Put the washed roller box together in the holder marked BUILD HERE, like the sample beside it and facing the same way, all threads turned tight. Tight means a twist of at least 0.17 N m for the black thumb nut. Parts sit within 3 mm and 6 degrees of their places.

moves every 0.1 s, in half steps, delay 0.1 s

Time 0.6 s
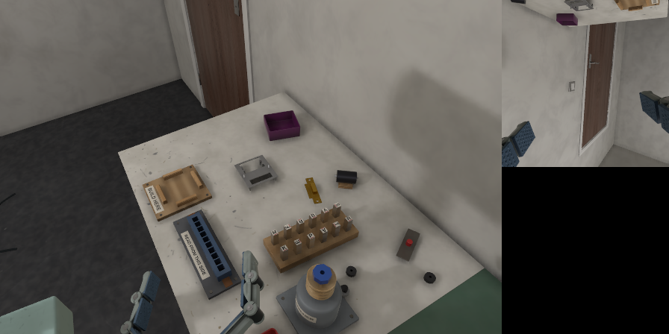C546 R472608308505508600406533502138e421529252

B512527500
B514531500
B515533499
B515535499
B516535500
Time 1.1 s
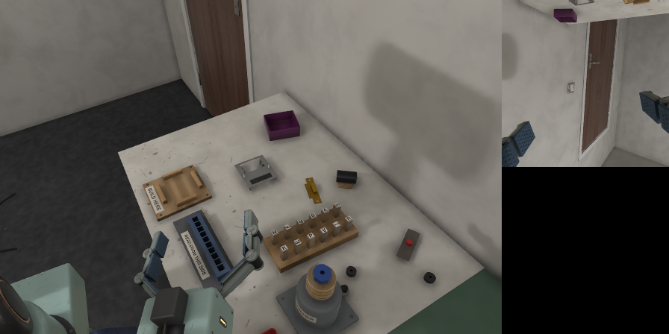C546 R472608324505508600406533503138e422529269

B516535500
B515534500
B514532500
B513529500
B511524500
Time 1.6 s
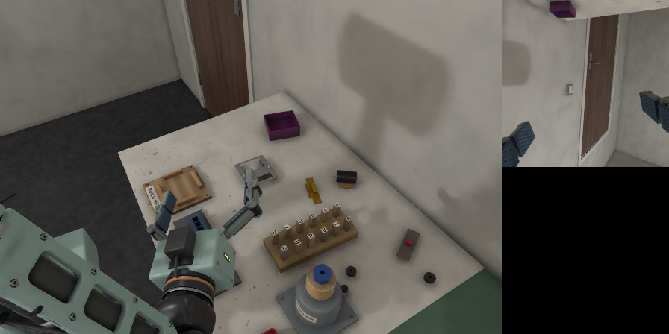C546 R473608346505508600406533503138e422529289

B509520500
B507515500
B504509499
hold
hold
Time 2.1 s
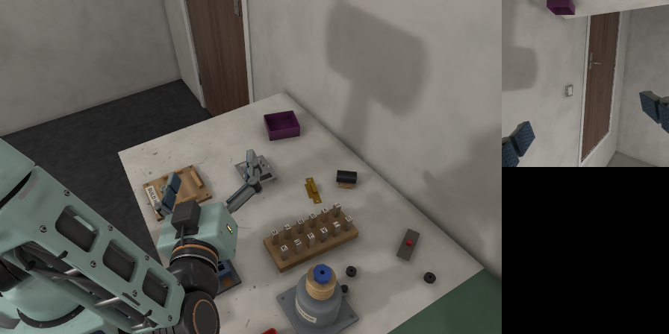C546 R473608355505508600406533503138e422529300

hold
hold
R503502503499500499500
R513508516493500493500
R524518533489502486500
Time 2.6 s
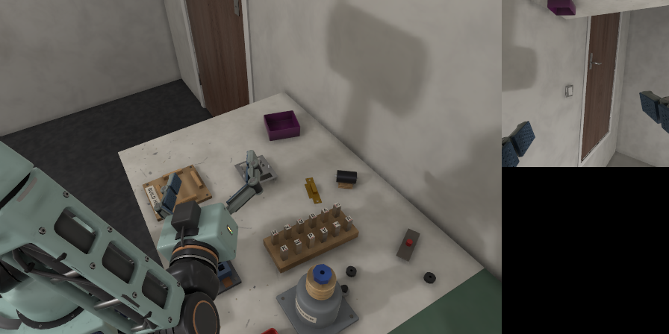C546 R474609355506509599406534502138e422529300

R534528551482502479500
R537534562477502474497
R536536568473502473500
R534538571472500472500
R531538571473500473500
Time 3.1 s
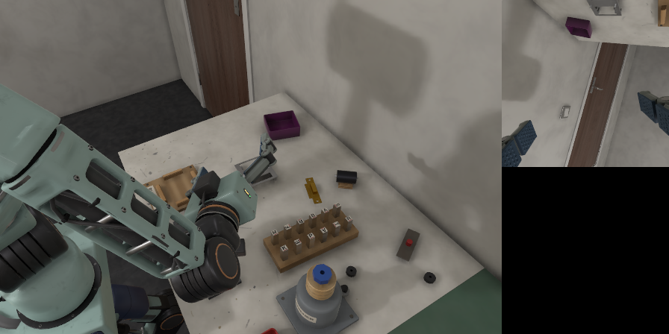C546 R483617371510526596416553494135e424528306

R529538569473500473500
R531538571472498472500
R531538571473498473500
R532538569473498473500
R531538571473496473500
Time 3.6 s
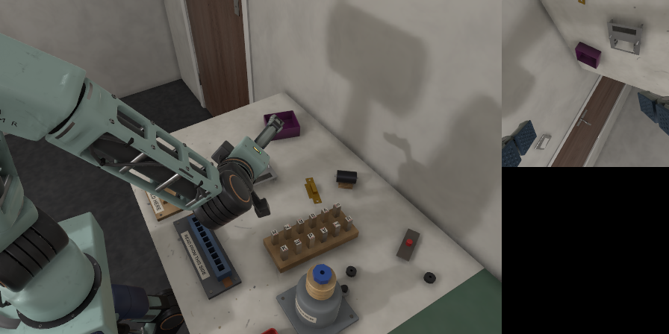C546 R491627391516545588432569477135e426528313

R531536571472494474500
R531536571472494474500
R531536571472494474500
R532536569470494476500
R531536571470492476500
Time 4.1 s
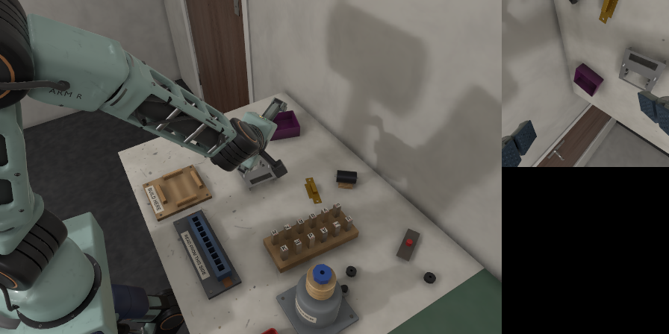C546 R500638410523561576451575454135e434530320

R529536569470490476500
R527534567470492479500
R525532568472492480500
R521528564476492482500
R518528558477492483500
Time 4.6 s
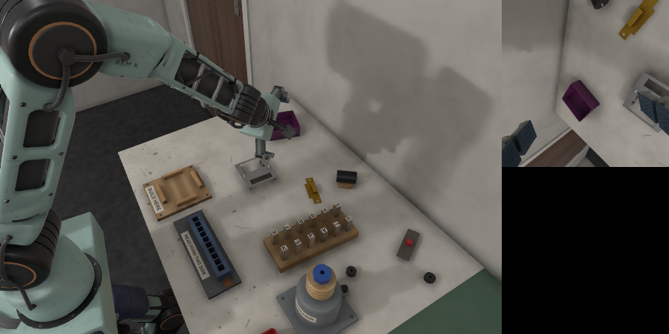C546 R507647429530574560471567432135e442535336

R515526555477492486500e473518603
R511526559476490484500e467524606
R511530557475490483500e460532607
R508532562473490484500e454542610
R507534569470488484500
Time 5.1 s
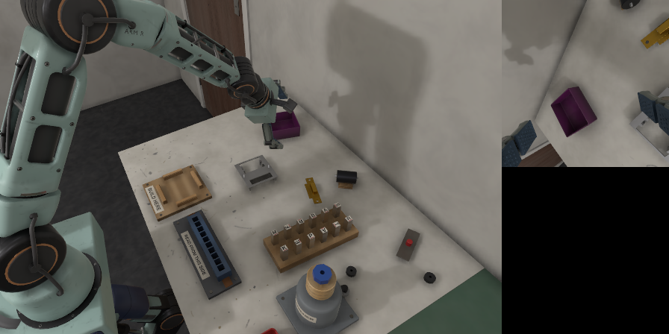C546 R511655445536581545487553416135e435542364

R504534572469488483500
R501534572469488483500
R497534574469486486500
R494536576468486487500
R493534575468486487500
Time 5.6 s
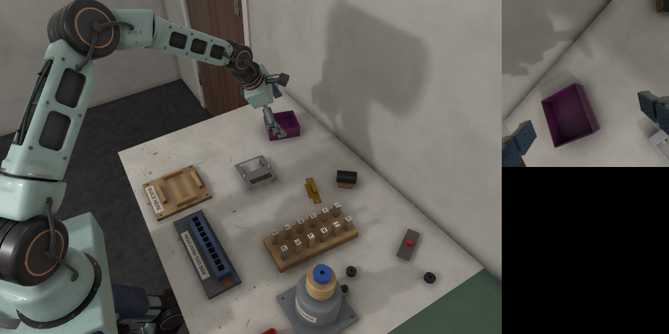C546 R511664465543587525505526404135e422561393

R490532575468486487500
R490526564476488490500
R490520549482490493500
R496510527490494496500
hold
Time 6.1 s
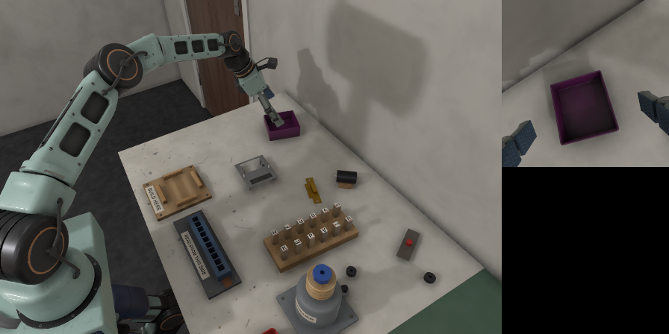C546 R508671480549587509516501401135e422588407

hold
hold
R507518504500498500488
R514536509
R518544507
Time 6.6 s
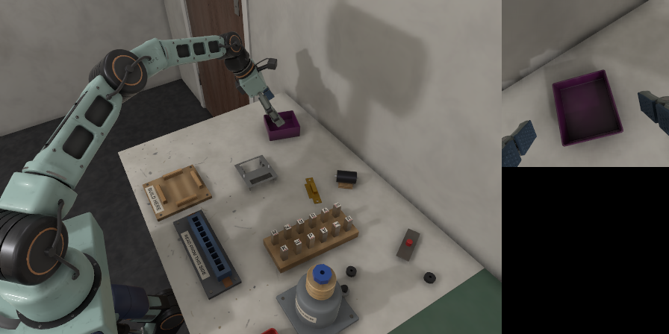C546 R509674482549587508517500402134e423591407

R516538507
R516534504
R513532504
R510522501
R504514501
